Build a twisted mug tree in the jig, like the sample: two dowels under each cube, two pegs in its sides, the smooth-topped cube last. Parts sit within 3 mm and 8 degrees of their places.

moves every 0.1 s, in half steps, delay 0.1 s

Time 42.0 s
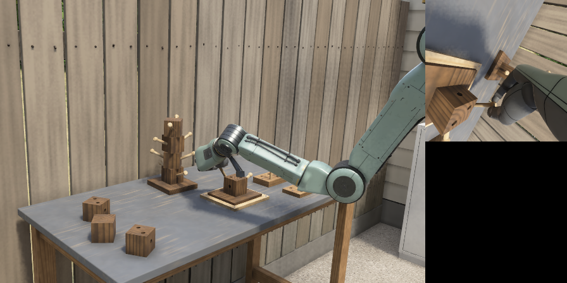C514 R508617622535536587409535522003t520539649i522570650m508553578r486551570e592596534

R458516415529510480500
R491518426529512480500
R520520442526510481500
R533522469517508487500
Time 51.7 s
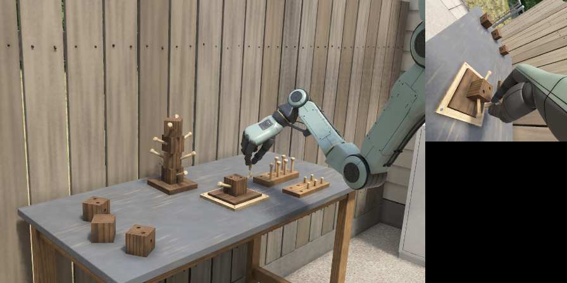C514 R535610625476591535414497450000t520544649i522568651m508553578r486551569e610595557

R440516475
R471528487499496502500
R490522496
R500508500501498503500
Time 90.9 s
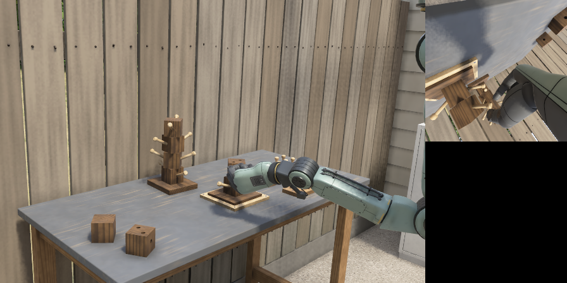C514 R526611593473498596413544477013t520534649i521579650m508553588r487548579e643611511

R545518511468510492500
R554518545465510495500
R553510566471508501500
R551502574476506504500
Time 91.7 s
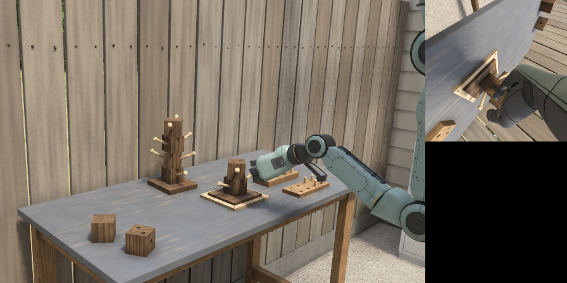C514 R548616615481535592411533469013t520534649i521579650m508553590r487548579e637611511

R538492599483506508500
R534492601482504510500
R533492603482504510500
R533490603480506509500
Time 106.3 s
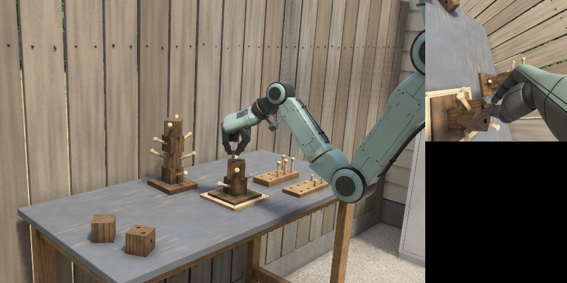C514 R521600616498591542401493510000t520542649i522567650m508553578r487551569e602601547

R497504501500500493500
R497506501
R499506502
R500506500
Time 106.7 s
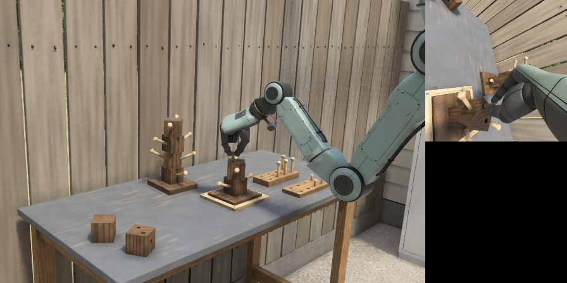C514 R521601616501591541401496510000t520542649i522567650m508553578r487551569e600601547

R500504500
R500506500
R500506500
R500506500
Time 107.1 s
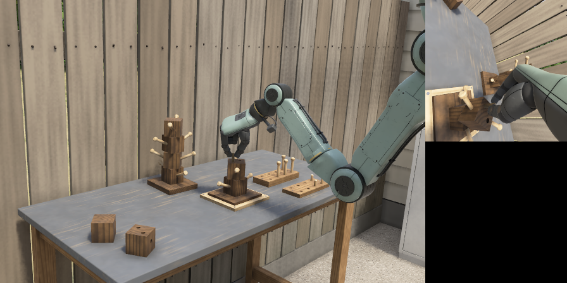C514 R521602616500591542401496510000t520542649i522567650m508553578r487551569e601601547

R500506500
R500508500
R500508500
hold
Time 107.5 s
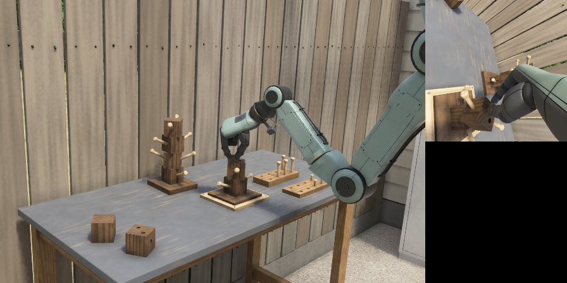C514 R521604616501591541401496510000t520542649i522567650m508553578r487551569e602601546

hold
hold
Rt501506498i501495498
R500502500t500503499i500498499
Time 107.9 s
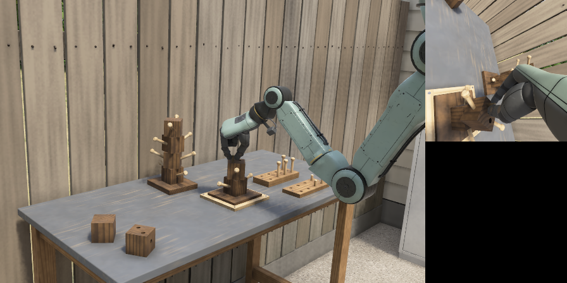C514 R521604616500591542401496509000t520542649i522567650m508553578r487551569e602602546

Rt500499500i500500501
R500502500i500501500
Rt500499500
Rt500499500i500501499
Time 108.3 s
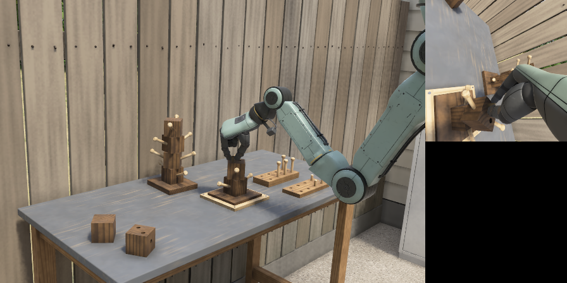C514 R521604616500591541401496509000t520541649i522568651m508553578r487551569e602602546

Rt500498500i499502500
Rt500495500i499506500m500500501r500500501
Rt500495500i499507500m500498504r500498505
Rt500497500m500497505r500498507
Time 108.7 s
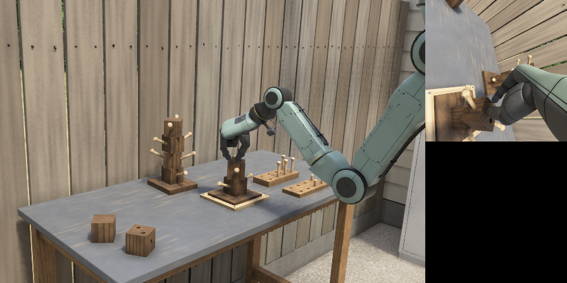C514 R521604616500591542401496509006t520538649i521572650m508553579r487551570e602602546

Rm500498505r500499506
R500496500t500501500m500500503r500500505
R503478502501502498500m500500503
R515462507m500500503
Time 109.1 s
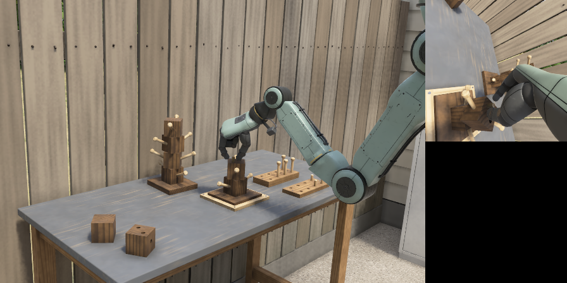C514 R521604616501591542401496510008t520536649i521576650m508551585r487549578e602602546

R543464522500506500500
R572478535498510499500m499501502
R589504539498512499500
R595526540500512500500m500501501
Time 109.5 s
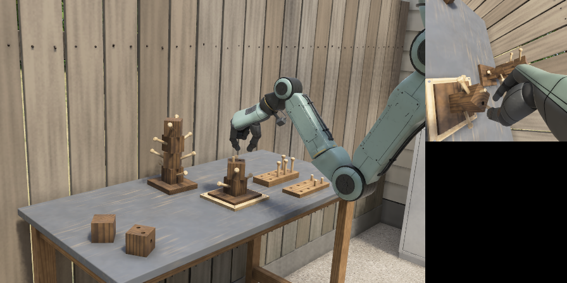C514 R533598621504591541401497515008t520537649i521576650m508551588r487549579e603601549

R594534537501512498500m500501501
R593534536499512497500m500501501
R592534538499512497500m500501501
R593536539501512498500
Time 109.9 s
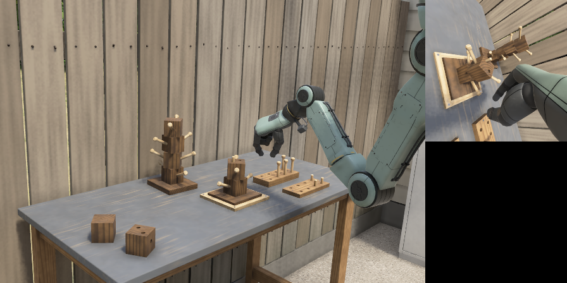C514 R552604629507591541403497523008t520537649i521576650m508552589r487549579e614605547

R594538537501512498500
R596540536499514497500
R594538535499512497500
R593538536501512498500
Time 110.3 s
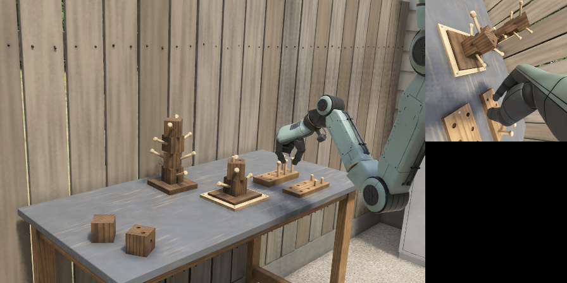C514 R576613638512591539406498533008t520537649i521576650m508552589r487549579e623607543

R590542537501512498500
R586546537499512497500
R571552530501510498500
R555556522501508498500
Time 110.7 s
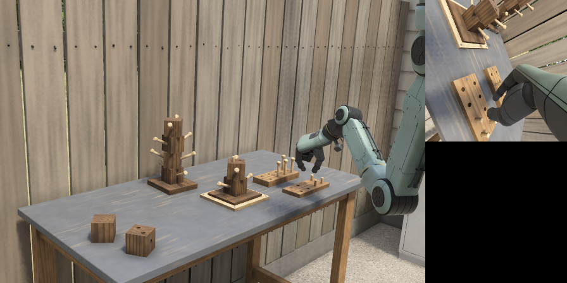C514 R595623646516591538409499541008t520537649i521576650m508552589r487549579e629608541

R529552511
R507540504
R498522499501500498500
hold
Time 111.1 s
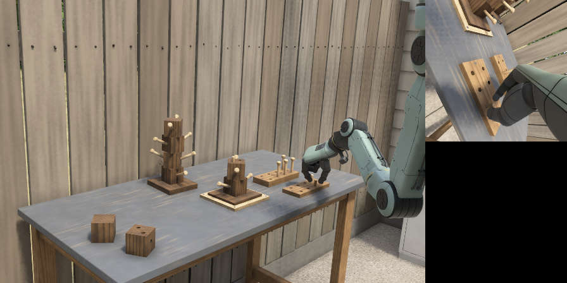C514 R601633648517591537410499543008t520537649i521576650m508552589r487549579e631609538

hold
hold
Rt500503500i500497500
R499502502501500498500t500506500i501494500
Ri501494500
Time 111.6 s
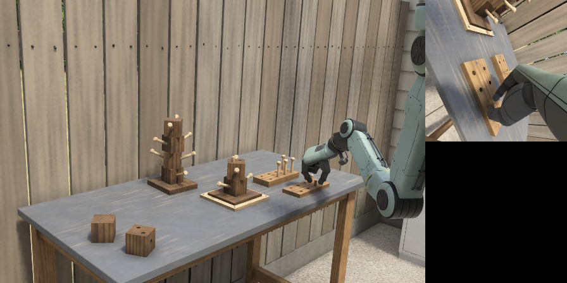C514 R601634648518591538410499543008t520537649i521576650m508552589r487549579e631609537

Rt500505500i501494500
Rt500505500i501494500
Rt500503500i500496500
Rt500505498i500495498m500500499
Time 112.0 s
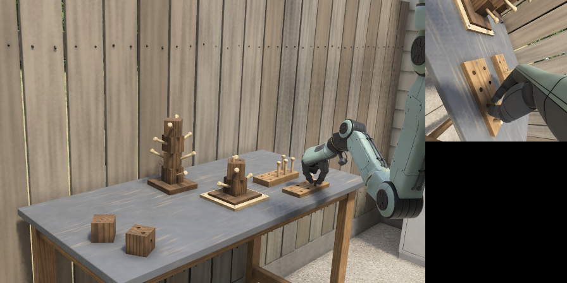C514 R601634648518591538410500543000t520543649i522569651m508552589r487549579e631609537

Rt501510496i501491496m500500496r500500497
Rt501514495i502487495
Rt502513496m500500496r500500496
R500496500t502511496i502488496m500500496r500500497
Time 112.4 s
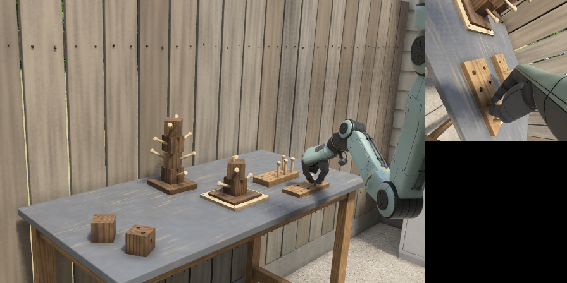C514 R601634648518591538410500543000t519544648i522568650m508552586r487549577e631609537

R498478499t502510497i502490497m500500496r500500497
R490458496t502509497i502492497m500500496r500500497
R468442487499498502500t502508498i501492498m500500496r500501497
R442438476501496503500t502507498i501493498m500500496r500501497
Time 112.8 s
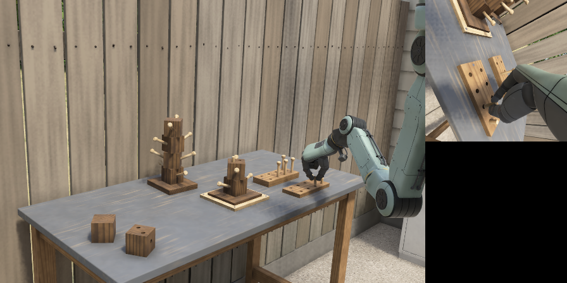C514 R600629648518591538410500543000t519544648i522568650m508552581r487549573e630609538

R422444470501494503500r500501497
R412452467499494502500m500501498r500501498
R409456465499494502500t501506499i500494498
R408458466501494503500m500501500
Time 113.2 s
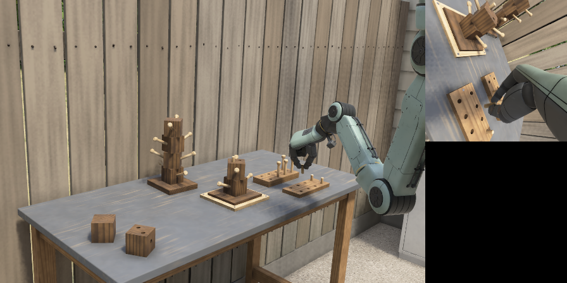C514 R584617641515591539408498540000t520544648i522568651m508553577r487550569e626608541

R407458468501492503500m500500501
R408458466501492503500
R408458466500494504500r500500501
R409462465500494504500
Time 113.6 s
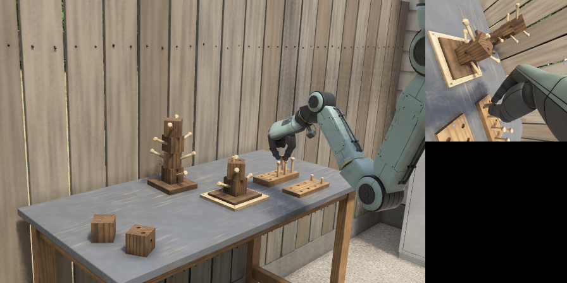C514 R563607634512591541406497535000t519544649i522568650m508553578r487551569e618606544

R406462465501492503500m500500501
R406464465501492503500
R407472468501492503500
R413484470501494503500
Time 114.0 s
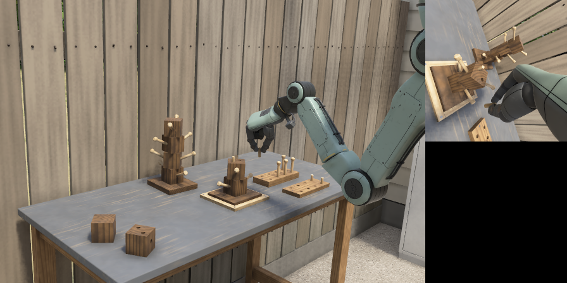C514 R542599627508591541405495530000t519544649i522568650m508553578r487551570e608603548

R438504478501496503500
R468522487
R489520495
hold
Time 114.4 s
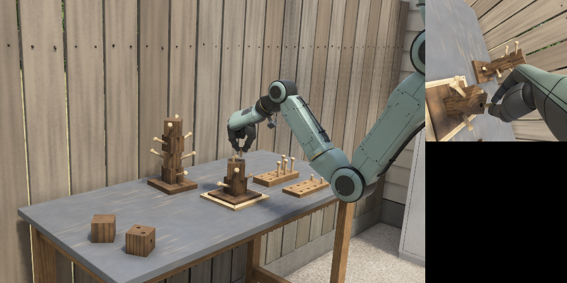C514 R528599622507591542404494527000t519544649i522568650m508553579r487551570e602601547

R502500501499498502500
hold
hold
hold
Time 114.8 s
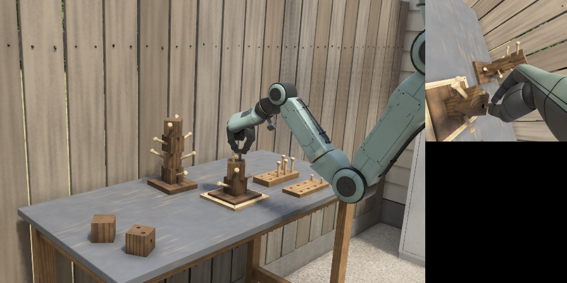C514 R528600622505591541404494527000t519544649i522568650m508553579r487551570e602601547

R500502500
R500504500501500498500
R500506500
R500506500
R500506500
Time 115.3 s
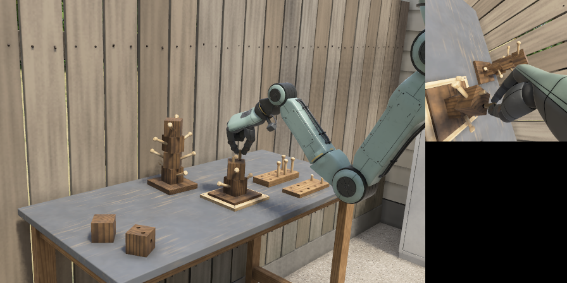C514 R528601622506591542404494527000t519544649i522568650m508553579r487551570e603602546

R500506500
R500506500
R500506500
R500506500
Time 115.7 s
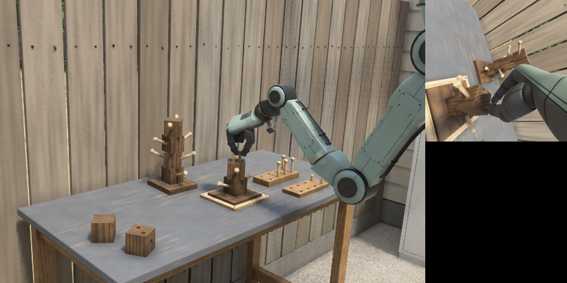C514 R528602622506591542404494527000t519544649i522568650m508553579r487551570e603602546

R500508500
R500508500
R500506500
hold
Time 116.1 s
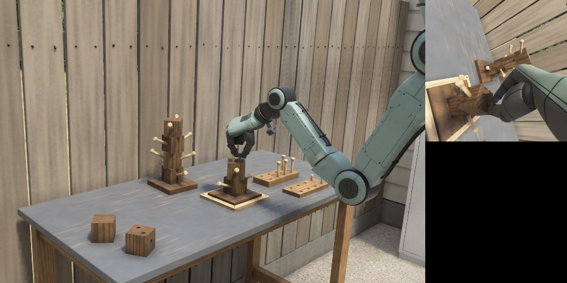C514 R528604622506591542404494527000t519544649i522568650m508553579r487551570e604602545

hold
hold
R500502500t501503499i500497499
Rt500501500i500499500
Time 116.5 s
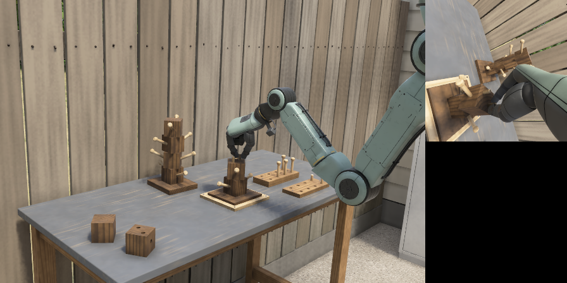C514 R528604622506591542404494527000t519544649i522568650m508553579r487551570e604602545

Rt500499500i500501500
hold
Rt500499500i500501500
Rt500499500i500501500
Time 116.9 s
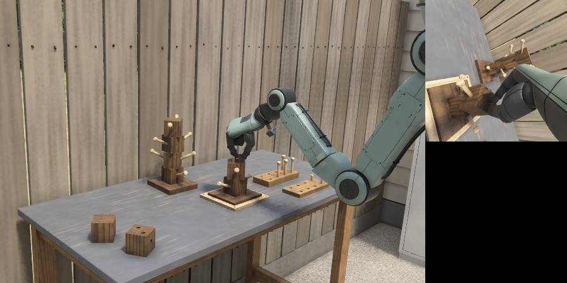C514 R528604622506591542404494527000t519542649i522569651m508553579r487551570e604603545

Rt500495500i499505500
Rt500494500i499506500m500500502r500498505
Rm500502505r500499506
Rm500499508r500499507
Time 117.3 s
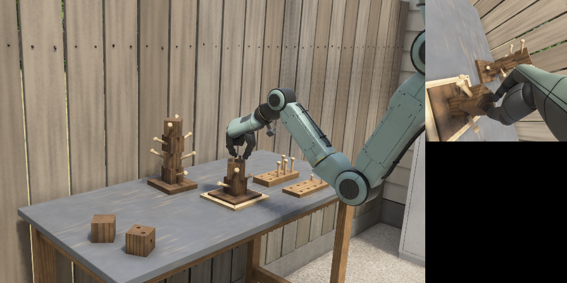C514 R528604622506591542404494527008t519537649i521574651m508554580r487549573e604603545

Rt501500499r500499505
Rm500500503
R500498500t500501500m500500502r500500502
R500482500498500499500t500497500i500503499m500500502r500500501
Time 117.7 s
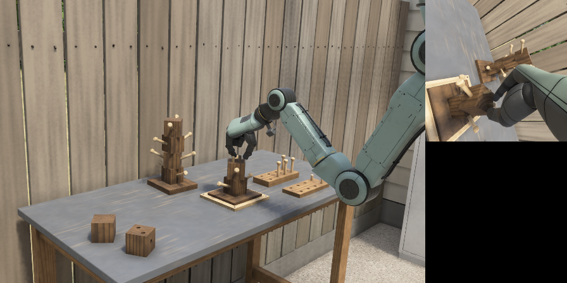C514 R528604622506591542404494527009t520537648i521576651m508553587r487548579e604603545

R500466500t500493500i499507499
R498464499488494500500t500490500i499510500m500500501
R496472500478488501500t500489500i499511500
R494482501476486501500t500489500i499510500
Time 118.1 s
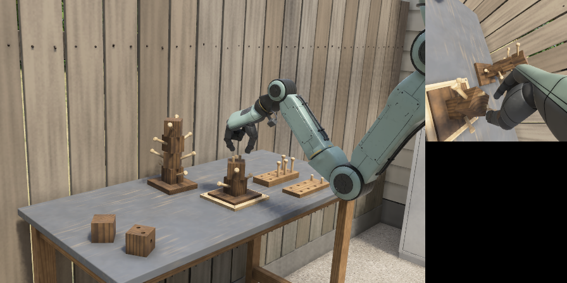C514 R527598621505593537403496524021t519528649i520584650m508553589r487548580e601600549

R494494501473484502500t500489500i500510500
R494502501471484501500t500489500i500511500
R494508499471484501500t500489500i500511500
R494516499473484502500t500492500
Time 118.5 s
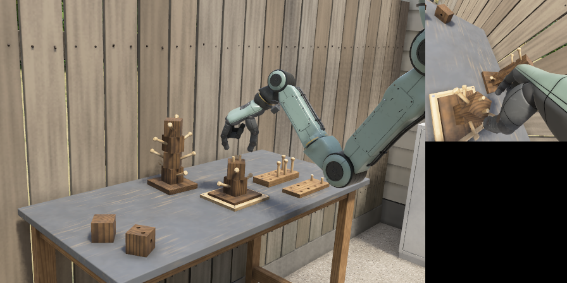C514 R526598620501599517401499512042t519515649i520598650m508553589r487548580e598595559

R494524501476486501500i500504500
R496532500481490500500
R498536499488494500500
R498524499
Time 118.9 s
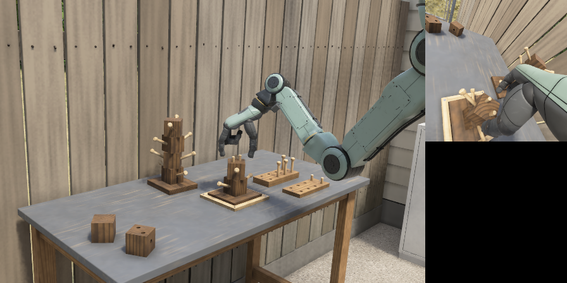C514 R524604620500600501400500503051t519509649i519603650m508553589r487548580e598592564

hold
hold
hold
R500510500t500504500i500497500
R500520500t500506500i500495500
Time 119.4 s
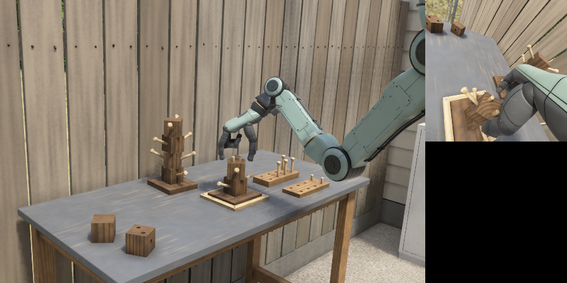C514 R524606619500600500400500502051t519508649i519604650m508553589r487548580e598592564

R501522498
R500520500t500505500i500495500
R500516500t500504500i500495500
R500512500t500504500i500495500
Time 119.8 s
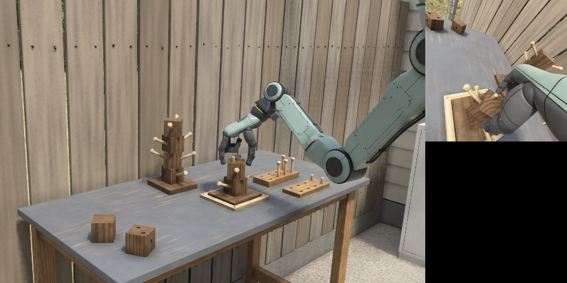C514 R524610619500600500400500503042t519514649i519598650m508553589r487548580e599593563

Rt500504500i500495500
R500502500t500499500i500495500
Ri500495500
Rt500504500
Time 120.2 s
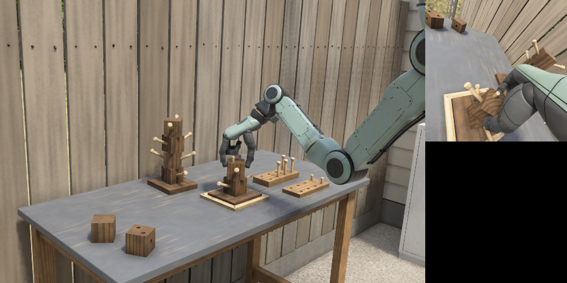C514 R524612619500600500400500503036t519517649i519592650m508553589r487548580e600594562

Rt501513499i501491499m500500497r500500497
Rt501521497i502484497m500500496r500500496
Rt501521497i502483497m500500496
Rt502522496i503480496m500500496r500500497
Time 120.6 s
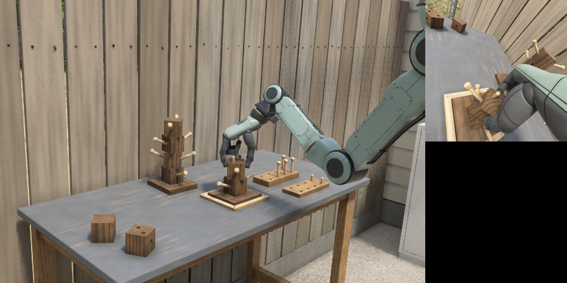C514 R524612619500600500400500503034t519519649i519590650m508553586r487548577e600594562

Rm500500496r500500497
Rm500500496r500500497
Rt501520497m500500496r500501497
Rm500500496r500501497
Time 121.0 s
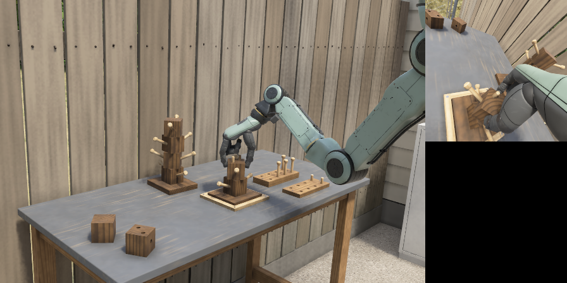C514 R524612619500600500400500503033t519519649i520590650m508553581r487548573e600594562

R503500499
Ri502480496m500501497r500501497
hold
R500500500
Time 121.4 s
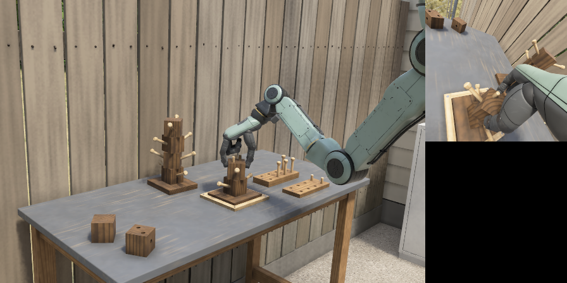C514 R525612619499600500400499503034t519519649i520590650m508553577r487550570e600594562

Rt502521497r499502499
hold
hold
R500500500500498500500
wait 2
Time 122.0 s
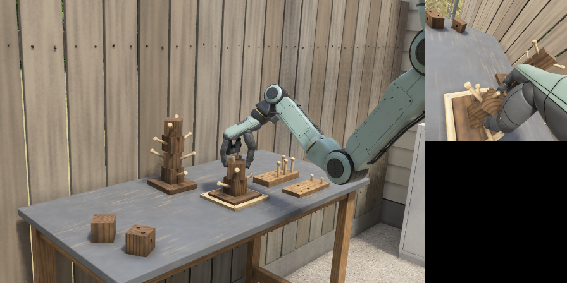C514 R525612619500600500400500502034t519519649i519590650m508554576r486552568e600594562

hold
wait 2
R502500501
hold
hold
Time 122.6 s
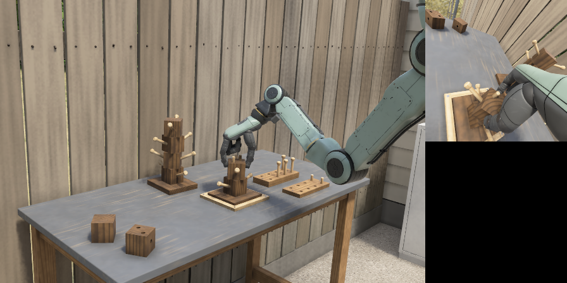C514 R525612619500600500400500502034t520519649i519590650m508554576r486552568e600594562

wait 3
R500502500t500511499i501490499
R500502500500498500500t499500500i500499500
Rt500499500i500501500
hold
Rt500499500i500501500
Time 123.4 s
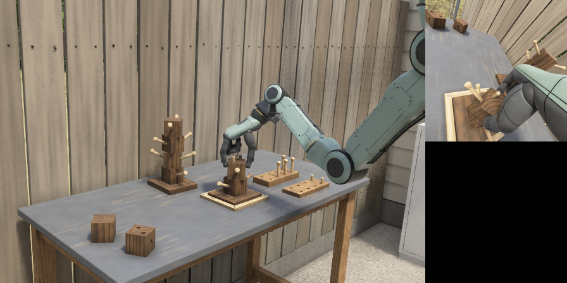C514 R525612619499600500400499501037t519517649i519592650m508554576r486552568e600594562

R500502500
Rt500496500i500505500m500500501r500500501
Rt500493500i500508500m500499506r500498505
Ri500508500m500498509r500499506
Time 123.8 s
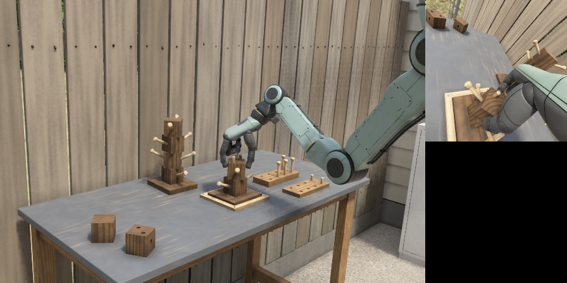C514 R525612619500600500400500501041t519515649i519595650m508554577r486552568e600594562

Rt500497500m500498509r500499506
R500496500i500501500m499500507r501499506
R500480500t500498500i500502500r501498505
R499462497m500501503r500498504
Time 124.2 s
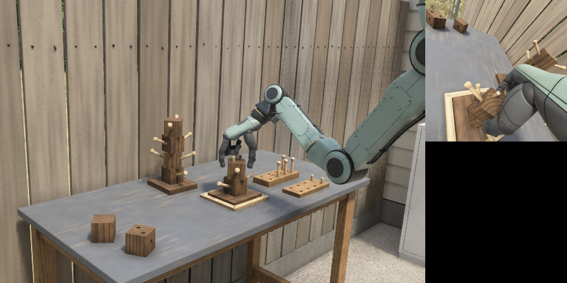C514 R525611619500600500400500501048t519510649i519601650m508552588r486550577e600594562

R488452481500502500500r500499502
R477452457500504500500
R463464435501504498500
R454482419501506498500
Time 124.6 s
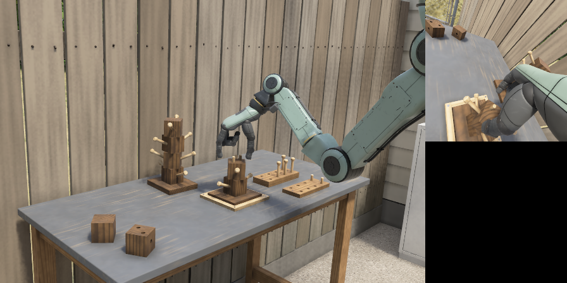C514 R521602613499600500400499503050t519509649i519603650m508553590r487548579e597592562

R447498415500506500500
R445508414499506502500
R446514417499506502500
R446516417500506500500
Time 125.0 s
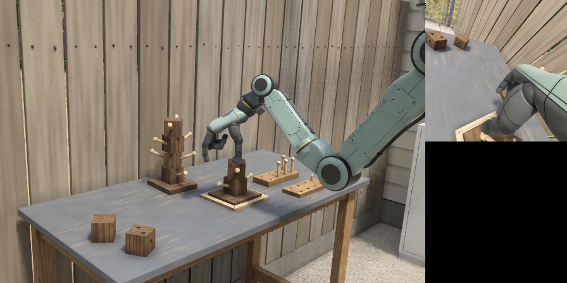C514 R509601594500600500400500508050t519509649i519603650m508553590r487548579e593595553

R444516416500506500500
R442514415500506500500
R443514418499504502500
R443514418499504502500
